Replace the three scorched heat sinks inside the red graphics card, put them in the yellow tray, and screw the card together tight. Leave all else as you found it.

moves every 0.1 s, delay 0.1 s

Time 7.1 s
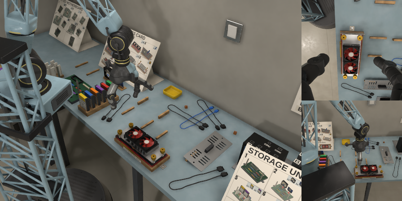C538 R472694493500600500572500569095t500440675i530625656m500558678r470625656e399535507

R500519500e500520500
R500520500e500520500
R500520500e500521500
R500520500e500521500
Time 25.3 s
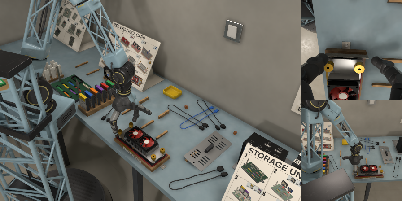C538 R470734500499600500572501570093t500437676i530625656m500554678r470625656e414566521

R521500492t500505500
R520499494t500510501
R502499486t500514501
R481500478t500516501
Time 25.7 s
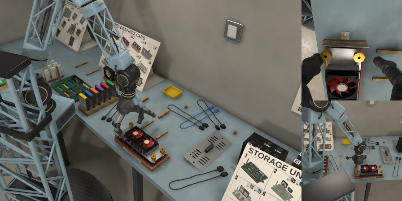C538 R477733495499600500572501570103t500431675i530625656m500558678r470625656e418567519

R479500481
R492500492t500501500
Rt500497500
Rt500496500
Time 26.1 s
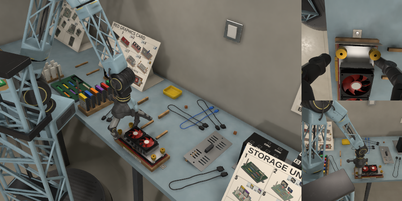C538 R471734489500600500572500570093t500443676i530625656m500559678r470625656e416565516

R499499500
R496500503
R492500505
R489500508
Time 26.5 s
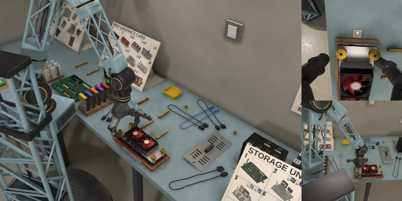C538 R470733490500600500572500570097t500440676i530625656m500560678r470625656e415565516

R485500510e489497503
R479500507m500493500e487496500
R480500504m500490501e487495498
R500500515m500487501
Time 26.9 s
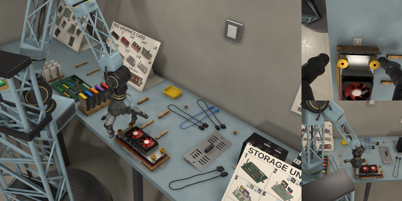C538 R465733493500600500572500570104t500440676i530625656m500567677r470625656e411564516

R523500526m500487501
R525501518m500495500
R514500500m500502500
R509499489m500504500
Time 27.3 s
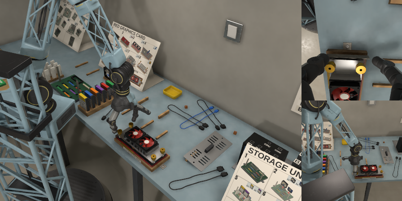C538 R470734500499600500572501570093t500438676i530625656m500554678r470625656e413566521

R514499488
R520500492t500504500
R520500494t500509501
R500500485t500513501
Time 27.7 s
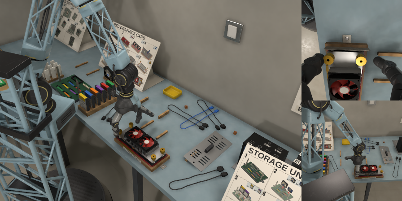C538 R474733496499600500572501569105t500430675i530625656m500558678r470625656e417567520

R479499476t500515501
R476499483
R486500499t500501500
R490501510t500497500
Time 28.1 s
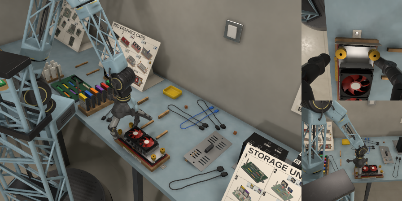C538 R470733490500600501572499570095t500443676i530625656m500561678r470625656e415565516

R485500510
R479500506m500494500
R481500504m500490500
R501500515t500499500m500486501
